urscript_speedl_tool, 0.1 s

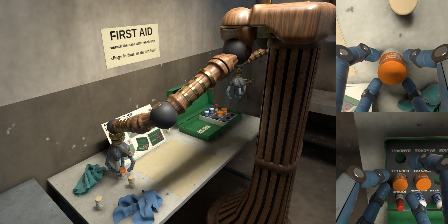R 554 689 1843, 0 100 0, -100 0 -4, 52, tips 0 -19 179, 52 0 179, 0 52 179, -17 0 179. L -311 822 1087, 0 100 0, 3 0 -100, 63, tips 0 41 179, 42 0 179, 0 -42 179, -41 0 179. Base. Camera 1678, -2 40 92, 100 5 0

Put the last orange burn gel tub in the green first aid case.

speedl(in_tool([0.000, 0.000, 0.000, 0.00, 0.00, 0.00]), a=5) # right
rq_move(186) # right
set_thumb([0.000, 0.000, 0.000]) # right
set_index([0.000, 0.000, 0.000]) # right
set_middle([0.000, 0.000, 0.000]) # right
set_ring([0.000, 0.000, 0.000]) # right
speedl(in_tool([0.000, 0.000, 0.000, 0.00, 0.00, 0.00]), a=5) # left
rq_move(196) # left
set_thumb([0.000, 0.021, 0.000]) # left
set_index([0.016, 0.000, 0.001]) # left
set_middle([0.000, -0.017, -0.004]) # left
set_ring([-0.018, 0.000, -0.004]) # left
set_base([0.000, 0.000, 0.00])
